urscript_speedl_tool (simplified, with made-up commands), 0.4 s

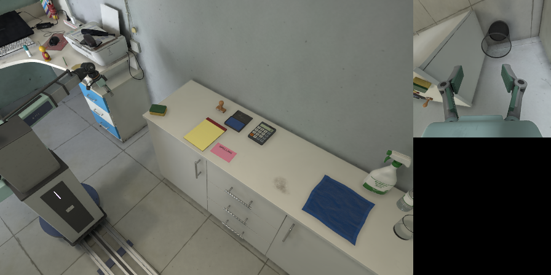R -701 1234 1454, 39 92 -2, -49 23 84, 70. Base. Camera 1648, -1 77 64, 100 1 0

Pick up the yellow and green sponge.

speedl(in_tool([-0.115, -0.140, -0.039, -0.09, 0.33, 0.62]), a=5)
rq_move(41)
set_base([0.000, 0.000, 0.000])
